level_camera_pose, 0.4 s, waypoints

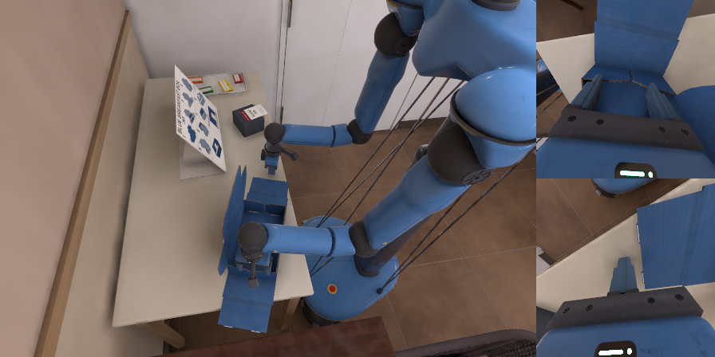R 41 978 759, 0 100 -1, -16 -1 -99, 0. L -20 917 324, 1 100 -1, -99 1 16, 77. Base. Camera 1002, 2 80 59, 100 -3 0
R510745440500600499484499401000 L495729331501600499401501516077 B500500500

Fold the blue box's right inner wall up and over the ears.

R509749436500600500484500401000 L495732331501600500401501516077 B500500499
